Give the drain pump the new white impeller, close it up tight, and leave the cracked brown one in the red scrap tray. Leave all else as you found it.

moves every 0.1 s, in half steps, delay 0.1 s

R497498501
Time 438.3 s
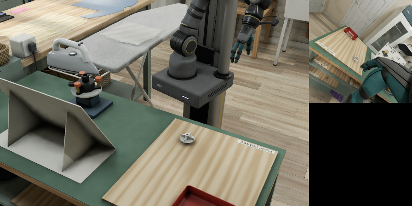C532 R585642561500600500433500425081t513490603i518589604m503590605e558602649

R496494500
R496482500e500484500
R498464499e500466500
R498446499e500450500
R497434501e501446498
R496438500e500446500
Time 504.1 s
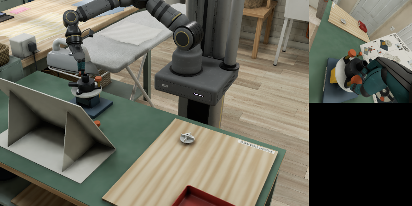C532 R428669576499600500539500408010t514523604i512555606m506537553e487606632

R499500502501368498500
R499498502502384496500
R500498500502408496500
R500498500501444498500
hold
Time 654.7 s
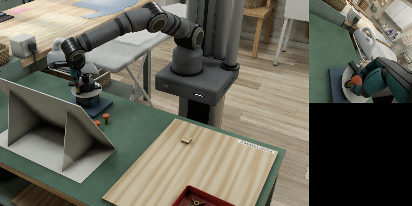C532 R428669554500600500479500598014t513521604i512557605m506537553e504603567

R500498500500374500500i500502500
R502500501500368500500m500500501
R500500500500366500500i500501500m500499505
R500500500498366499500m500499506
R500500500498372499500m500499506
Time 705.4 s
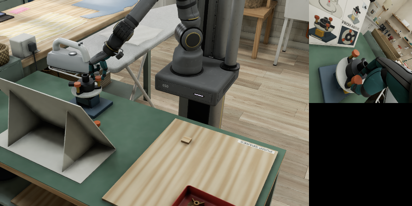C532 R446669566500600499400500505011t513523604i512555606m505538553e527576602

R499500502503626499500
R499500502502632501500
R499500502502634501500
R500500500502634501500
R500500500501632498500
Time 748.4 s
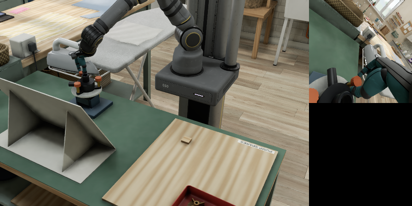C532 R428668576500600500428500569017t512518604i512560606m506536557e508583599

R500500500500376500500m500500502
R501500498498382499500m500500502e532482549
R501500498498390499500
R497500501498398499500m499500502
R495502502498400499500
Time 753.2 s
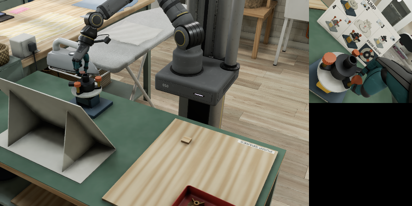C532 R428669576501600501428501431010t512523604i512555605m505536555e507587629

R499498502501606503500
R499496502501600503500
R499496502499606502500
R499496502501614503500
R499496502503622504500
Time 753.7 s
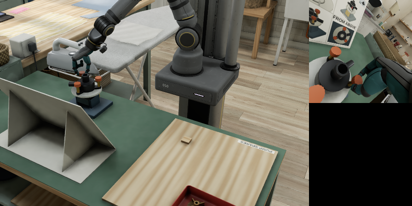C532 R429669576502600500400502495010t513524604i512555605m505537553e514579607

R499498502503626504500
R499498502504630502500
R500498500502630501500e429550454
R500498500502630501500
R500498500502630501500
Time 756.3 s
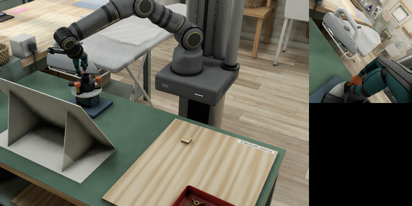C532 R428669576500600500522500598014t512521605i512557606m505537553e490600588

R500498500500378500500t500497500i500504500
R500498500500372500500i500502500m500500502e571424546
R500498500500370500500m500500505
R500500500500370500500t501500500
R502500501500370500500m500500505
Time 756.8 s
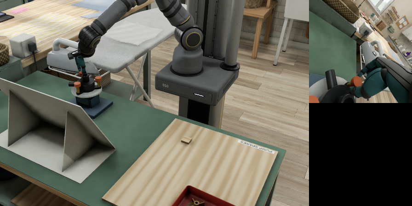C532 R428668576500600500435500576018t512518605i512560606m505537557e505585597

R502500501500372500500m500501503
R500498500498378499500m500500502
R501500498498382499500m500500502
R498500499498392499500
R497502501498398499500m500500502e490506575
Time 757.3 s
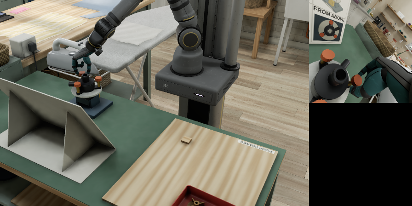C532 R429669576501600501400501496018t513518605i512560606m505537560e515579606

R496500500497404501500
R496500500496396498500
R495494497496386500500m500500501e432588678
R494490499494376499500
R493488501494372499500
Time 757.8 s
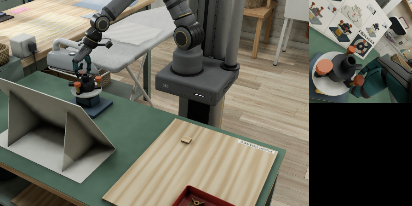C532 R429670575501600503427502432018t513518605i512560606m505537562e508585626

R495492502495370497500
R496498500496370498500
R498502499497370496500
R500502500499370497500
R501502498500370496500
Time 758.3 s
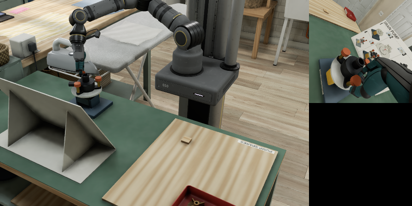C532 R428668576498600501513501401018t513518605i512560606m505537562e490612643

R503502499500372496500
R503502499500390496500
R503500499500412496500
R503500499502446496500
hold
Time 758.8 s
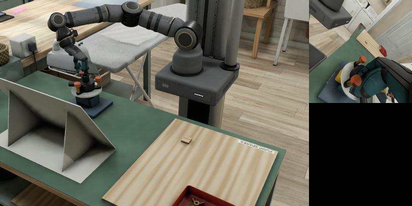C532 R428668576499600499583500444018t513518605i512560606m505537562e476624621

hold
hold
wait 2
R500498500500500500500
Rt500506500i500493500
hold
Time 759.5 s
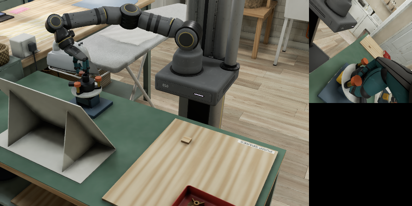C532 R428668576500600500585500447016t513519605i512559606m505537562e475624619

Rt500506500i501493500
Rt500501500i501496499
R500500500500502500500t500506498i501491497m500500499
Rt501511497i502487496m500500497
R500500500500512500500t501514496i502484495
R500500500500532500500m500500497e509496537
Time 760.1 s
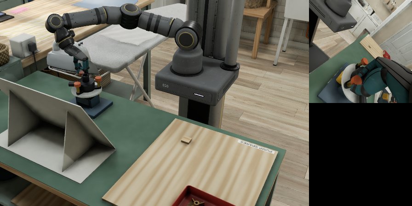C532 R428668576500600500584500446011t512523604i513555606m505537560e476624620

R500500500500560500500t502513496m500500497
R498500499500590500500
R498500499500614500500m500500497e558462610
R500500500500626500500
R500498500500630500500
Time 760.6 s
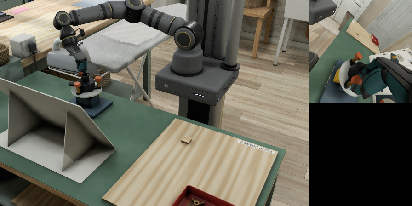C532 R428669576500600501552501415010t513523604i512555605m505537557e481620633

R500500500498632499500m500500498
R500500500497632501500
R500500500499632502500
R500502500500632500500m500501498
R502504501500632500500
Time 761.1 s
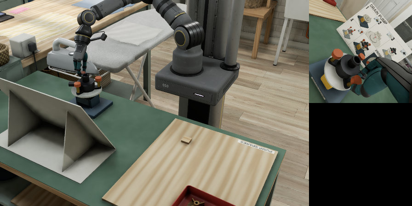C532 R428668576500600501452501412010t513523604i512555605m505537554e502595639

R502504501499626502500
R501500503501614503500e565424338
R499498502501602503500
R499496502499602502500
R499496502501608503500
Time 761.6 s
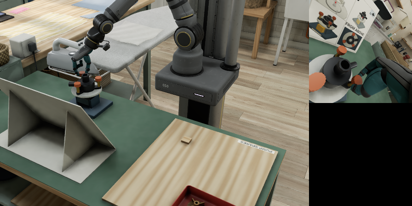C532 R428669576502600500402502478011t513523604i512555605m505538552e514579609

R499496502501618503500
R499496502503624504500
R499498502503630504500
R500498500504630502500
R500498500502630501500
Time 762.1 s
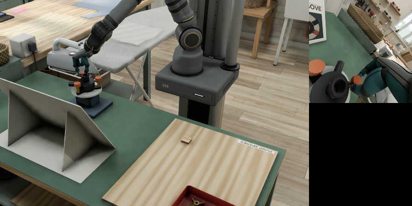C532 R428669576500600499421501561011t513522604i513554605m505538552e507584597

R500498500502630501500
R501498498502630501500e423572458
R501498498503630499500
R501498498501620498500
R501498498500598500500
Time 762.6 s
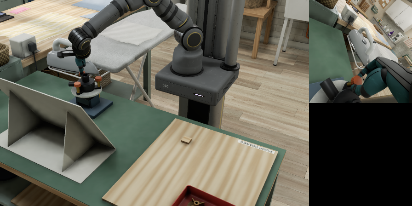C532 R428669576500600500495500600011t513522604i513554605m505538552e494595590

R501498498500570500500
R501498498500538500500
hold
hold
hold
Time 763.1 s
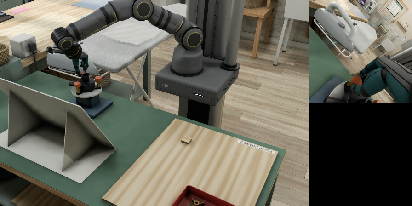C532 R429669576500600500543500590011t513522604i513554605m505538552e487605587

Rt501508498i501492498
R500498500500494500500t500501500i500499500
R500498500500476500500t500499500i500501500
R500498500500454500500t500498500i500501500
R500498500500422500500t500498500i500502500
R500498500500396500500t500497500i500502500e556428527
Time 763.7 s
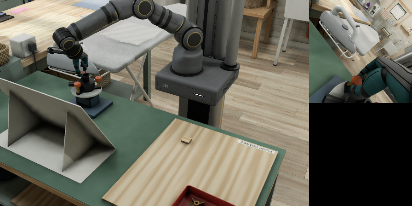C532 R428669576500600500533500594014t513521604i512556606m505538552e489602587

R500498500500378500500t500497500i500503500
R500498500500372500500t500499500
R500498500500370500500m500499504
R500500500500370500500m500500505
R500500500500370500500m500500505
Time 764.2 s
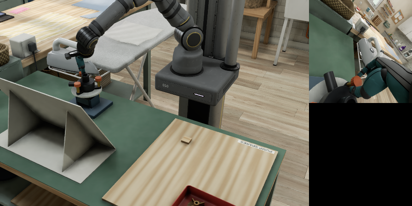C532 R428669576500600500443500582018t513518604i512560606m505537554e505585596

R501500498498372499500m500500505
R501500498498376499500m500501503
R500500500498382499500m500500502
R499500502498390499500m500500502e510494558
R497500501498400499500
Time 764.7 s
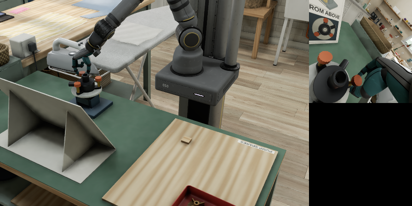C532 R429669576501600501400501504018t513519604i512560606m505538560e515579605

R495500502497404501500
R496500498498396499500m500500501e448548648
R495496497496384500500
R494490499494376499500m500499501
R493488501494372499500
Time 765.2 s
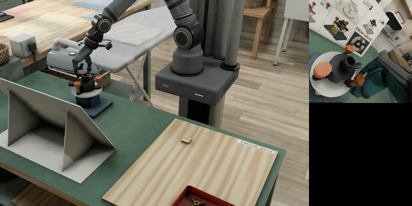C532 R429670575501600503427503432018t513519604i512560606m506537562e504590634

R495492502495372497500
R497496501496370498500
R497500501497370496500
R500502500497370496500
R501502498500370496500
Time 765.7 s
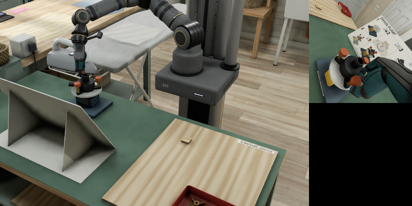C532 R428668576499600501513501401017t513519604i512560606m506536562e487615640

R501500498500372496500
R501500498502390496500
R503500499502412496500
R503500499501446498500
hold
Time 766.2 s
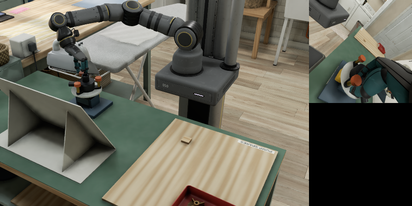C532 R428668576499600500578501438017t513519604i512560606m506536562e477623623

R503500499501492498500
hold
hold
hold
hold
hold
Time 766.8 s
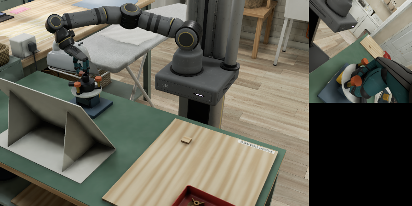C532 R429669576500600500585500447017t513519604i512560606m506536562e475624619

R500500500
hold
hold
Rt500505500i500492499
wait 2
R500500500500502500500t500501500i501498500
Rt500506498i501493498m500500499
R498500499500506500500t501511497i502488496m500500497
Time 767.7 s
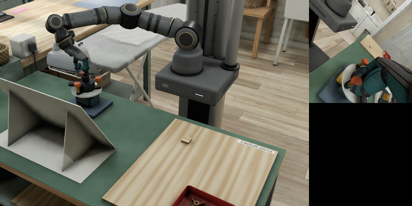C532 R429669576500600500585500447013t513521605i512556606m506536562e475624619

R499500497500524500500t501513496i502485495
R498500499500546500500t501508498i502490497m500500497e515494552
R498500499500580500500t501509498i502489497m500500497
R500500500500606500500t501511498i502488497
R500498500500624500500t502512497i502486496m500500497
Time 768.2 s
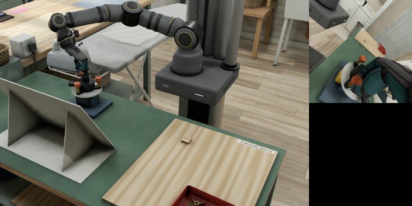C532 R428669576500600501565500424011t512523604i514555605m506536558e480621631

R500498500499630502500i501486496e578436596
R500500500499630502500m500500497
R500500500497630501500
R499500502497630501500
R500500500498632499500m500501499
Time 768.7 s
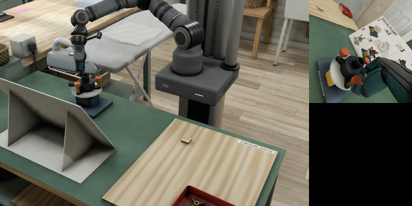C532 R428669576500600501477501403010t513523604i513555605m506536554e497604644

R500502500500630500500
R500504500500626500500
R499502502501614503500
R499498502501602503500
R499496502501594503500e542470385
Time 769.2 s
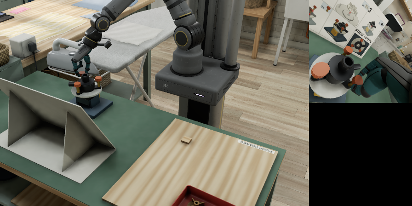C532 R428670576502600501409502458010t512523604i513555605m506537553e512581614

R501494503499598502500
R499496502501604503500
R499496502503614504500
R499496502503622504500
R499496502503628504500
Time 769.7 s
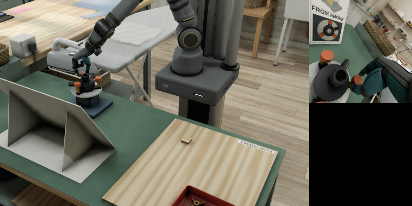C532 R428669576501600499405501530010t513523604i513555605m506537553e512581600

R500496500502632501500e434544453
R500496500502630501500
R501498498502630501500
R501498498502630501500
R501498498501630498500
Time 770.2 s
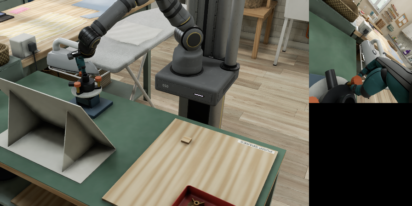C532 R428669576500600499461500592011t513522604i513554605m506537553e501589592

R501496498501616498500
R501498498501594498500e446568487
R501496498500562500500
R501498498500532500500
hold
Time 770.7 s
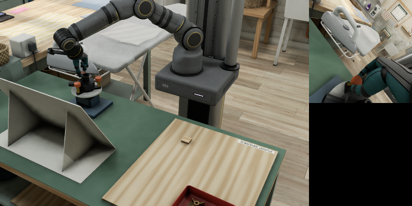C532 R428669576500600500541500591011t512522604i513554605m506537553e487604587

R501498498500502500500
hold
Ri502488497
Rt501506499i501494499
R500496500500498500500t500499500i500500499
R500496500500484500500i500501500
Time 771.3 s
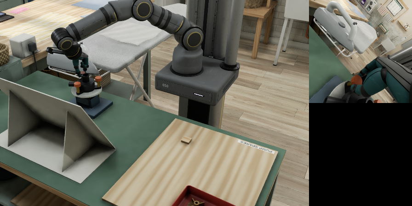C532 R429669576500600500543500590012t513522604i513555606m506537553e487605587

R500498500500464500500t500498500i500501500
R500498500500434500500t500498500i500502500
R500500500500404500500t500497500i500502500
R500498500500384500500t500497500i500503500
R500498500500374500500t500499500m500499503
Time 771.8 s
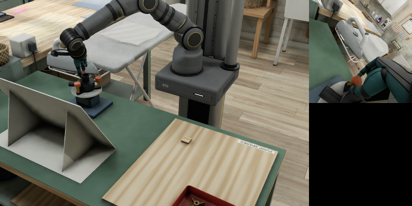C532 R428669576500600500494500600017t513519604i513559606m506537553e495595589

R500498500500372500500m500500505e571430550
R500500500500370500500m500499506
R500500500500370500500m500500505
R501498498500370500500m500500504
R500498500498376499500
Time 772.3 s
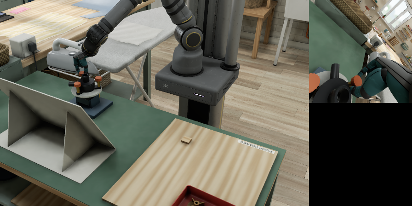C532 R428669576500600501415500553017t513518604i513560606m506536560e510582599

R500500500498382499500
R500500500498390499500m499500501
R498500499498400499500
R496500500497406501500e481510586
R496502500498406499500
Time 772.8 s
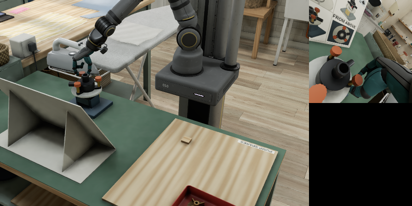C532 R429670576501600502403502475018t513518604i513560606m505537562e514579609

R496500500496394498500
R495492497496382500500
R494488499494374499500
R493488501494372499500
R495494502495370497500e411642568
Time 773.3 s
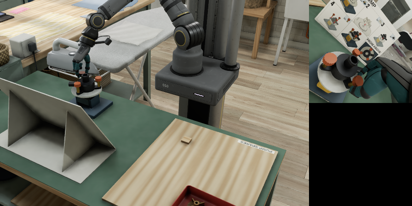C532 R429669576499600502455502411018t513518604i513560606m505537562e500597640

R497500501497370496500
R500502500497370496500
R500502500499370497500
R501502498499370497500
R501502498500378496500
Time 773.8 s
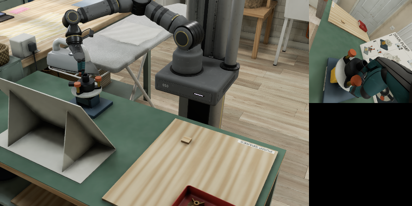C532 R428669576498600500547501412017t513518604i513560606m505537562e482619635

R503502499502398496500
R503500499502426496500
R503498499501458498500
hold
R502500501
